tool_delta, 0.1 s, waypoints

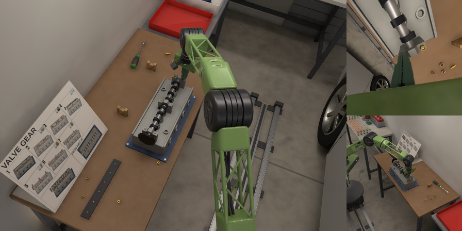R 163 1058 983, 0 100 0, -82 0 58, 0. Base. Camera 1205, 9 81 58, 99 -11 0

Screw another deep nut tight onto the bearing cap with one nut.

R500500500500500459501 B500500500
